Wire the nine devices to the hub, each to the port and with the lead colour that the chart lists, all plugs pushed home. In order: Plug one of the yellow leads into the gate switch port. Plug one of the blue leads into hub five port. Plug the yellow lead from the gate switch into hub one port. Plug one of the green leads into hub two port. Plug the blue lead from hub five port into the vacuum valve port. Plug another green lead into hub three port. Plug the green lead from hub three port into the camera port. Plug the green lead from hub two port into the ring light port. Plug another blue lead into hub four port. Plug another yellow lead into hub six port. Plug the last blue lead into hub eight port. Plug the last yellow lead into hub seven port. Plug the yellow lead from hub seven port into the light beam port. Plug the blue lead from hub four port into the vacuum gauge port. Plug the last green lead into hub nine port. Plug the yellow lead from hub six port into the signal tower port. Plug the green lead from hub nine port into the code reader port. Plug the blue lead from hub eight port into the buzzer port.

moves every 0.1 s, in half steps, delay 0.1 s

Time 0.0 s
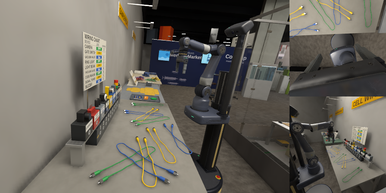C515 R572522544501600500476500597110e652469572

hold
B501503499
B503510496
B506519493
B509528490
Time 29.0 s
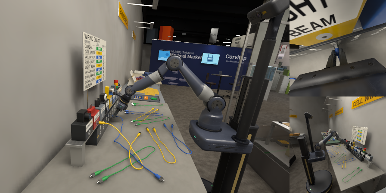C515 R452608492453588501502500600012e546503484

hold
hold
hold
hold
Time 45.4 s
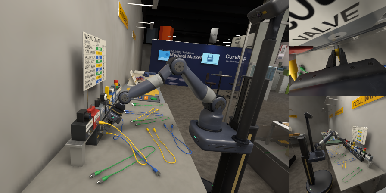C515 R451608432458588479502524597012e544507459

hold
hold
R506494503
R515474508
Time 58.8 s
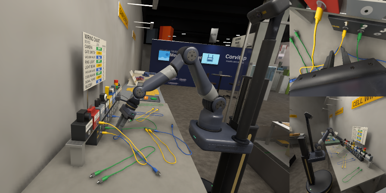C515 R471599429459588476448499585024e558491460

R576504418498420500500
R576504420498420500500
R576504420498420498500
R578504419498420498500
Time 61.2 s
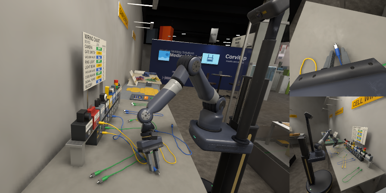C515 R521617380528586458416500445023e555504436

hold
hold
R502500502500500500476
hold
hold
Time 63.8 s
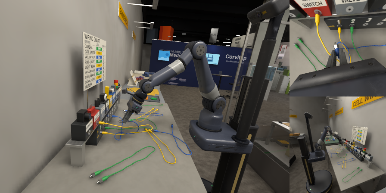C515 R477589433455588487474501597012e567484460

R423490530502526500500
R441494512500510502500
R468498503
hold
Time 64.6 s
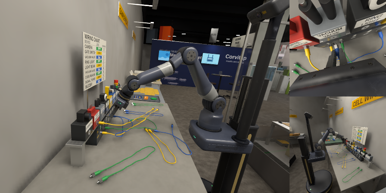C515 R457586442453588501502500600012e557491460

hold
hold
R496496500500500496500
R490496501499500494500
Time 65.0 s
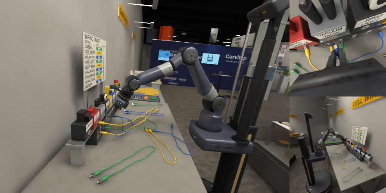C515 R457586442453588501502500600012e557491460

R488498501
R488500503
R488498503
R488496503
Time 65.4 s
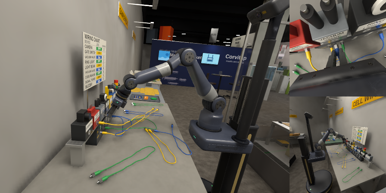C515 R455586442455589501502500600012e555494460

R488496501500500502500
R488498501
R486496501
R482496502
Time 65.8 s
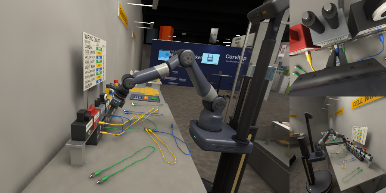C515 R452586442455589501502500600012e553495460

R482496502500500504500
R484496502501500506500
hold
hold
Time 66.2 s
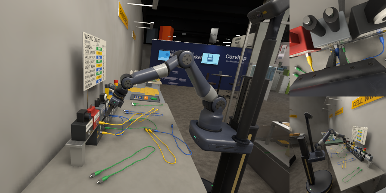C515 R451586442456590501502500600012e552496459

hold
R494496501500500502500
R502498502500500500515
R502498502500500500512
hold
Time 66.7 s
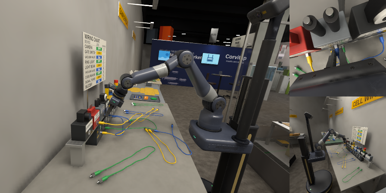C515 R451586442456590501502499600017e552496459

hold
R506494501
R514476501
R524456495500498502500
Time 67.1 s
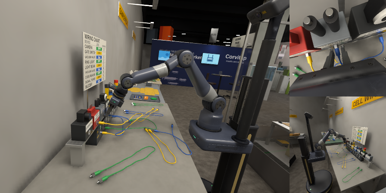C515 R451585442456590502502499600024e553496459

R530440477500486502500
R531442452500474502506
R528472421498466502500
R525506393498462502500
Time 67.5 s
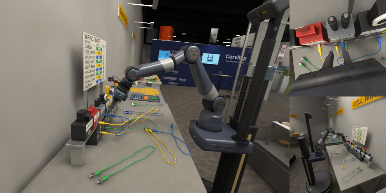C515 R457574435455589496489499599030e560489459

R520528381500462502500
R518532381500466502500
R520536385498468502500
R520536387498470502500
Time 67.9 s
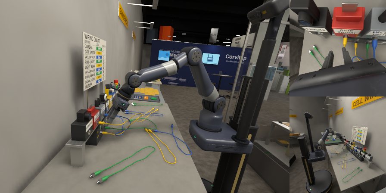C515 R462580409456588484463499593030e560492451

R522538383498468502500
R520540387496468502500
R520544387496466500500
R519548393498466500500
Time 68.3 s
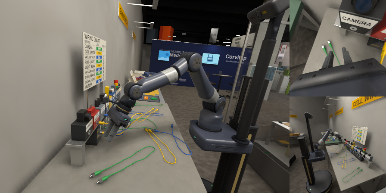C515 R465588387460588474444499583030e557499440

R515554412498466502500
R511560430496468502500
R501554454496478502500
R493544473498490500500
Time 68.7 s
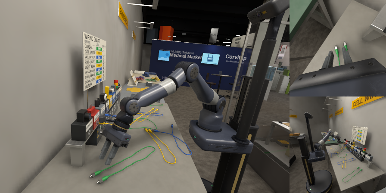C515 R469602365468587462424500565030e552511431

R495524488500496500500
hold
hold
hold
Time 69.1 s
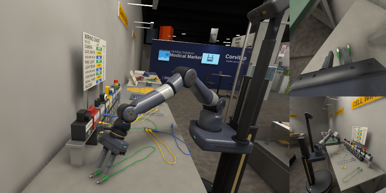C515 R468606362469587461422500562030e550518429

R511508507498510500493
R519520510498518500500
R517526508500514500500
R511526507500510500500
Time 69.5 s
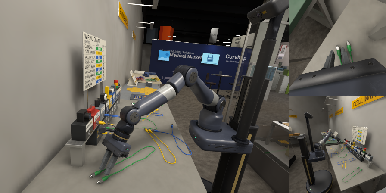C515 R470610363466587463427500569023e551516428

R506526503
R504522502
R502518502
R500514502
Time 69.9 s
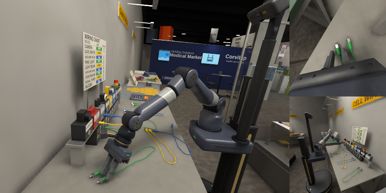C515 R471615364465587465429500571023e550518427

R500510502
R502506502
R502502502
R502500502
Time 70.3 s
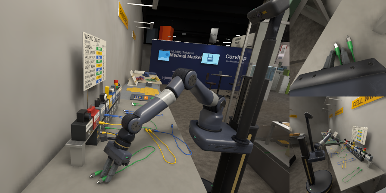C515 R471618364465587465429500571023e550519427

R502498502500500500477
R502498502
hold
hold
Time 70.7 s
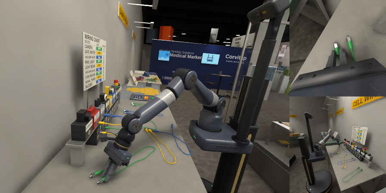C515 R471618364465587465429500571013e550520427

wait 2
R502472504
R505442506
R511414513498504498500
R518400522496510496500
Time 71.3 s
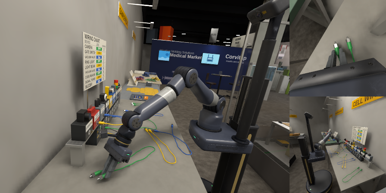C515 R471612364465587465429500571012e551516428

R526390537495514494500
R530394555493518493500
R527406580491520491500
R519426601491522491500
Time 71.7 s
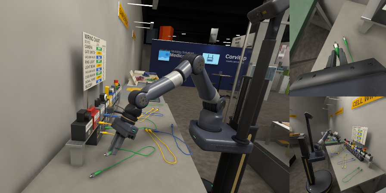C515 R475592370464587465435505576012e560499436

R511444618491524491500
R507458624489522493500
R504468628489522493500
R502474631491522493500
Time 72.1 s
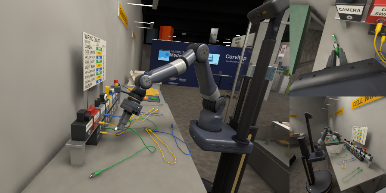C515 R478578392464586464450514585012e568486450

R500480629491520495500
R497484627489520495500
R496488629489522495500
R495492627489522495500
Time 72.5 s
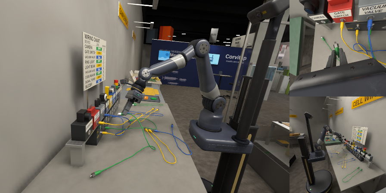C515 R477572424461584463466525591012e573480463

R492498630489522495500
R489510626489522495500
R482530619488524497500
R476550611488524499500
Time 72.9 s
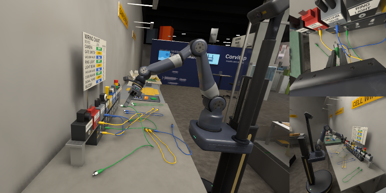C515 R476571448459583462481532593012e573479474

R466576582490522499500
R462598558490520499500
R461604534492514499500
R466596522496508500500
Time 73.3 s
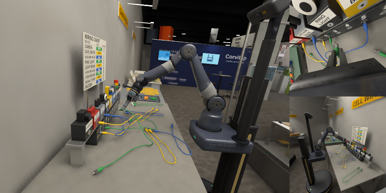C515 R468588470453580462498542591012e562487482

R473576509
R480556502500502502500
R490530499
R500506500500500500500
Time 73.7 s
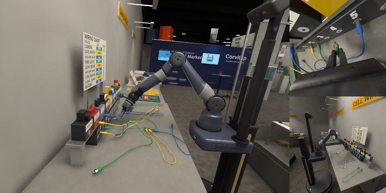C515 R462606473452579462502544590012e550498485

hold
hold
hold
R496500484
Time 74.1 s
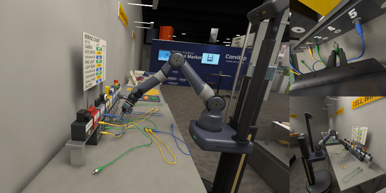C515 R461607473452579463502544590012e549499486

R491502469
R488504459
R486504459
R484504467
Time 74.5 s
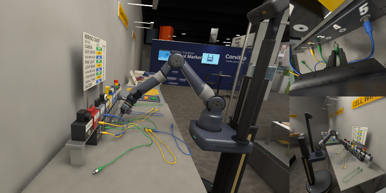C515 R459607467452579463502544590012e548500483

R484502480
R485500492
R488496499
R490496501
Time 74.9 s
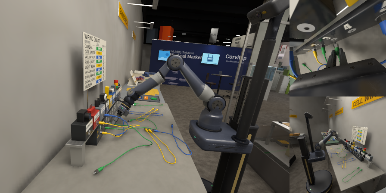C515 R456608462452579463502544590012e546502480

R490498501500500502500
R488498501
R486496501
R484496502
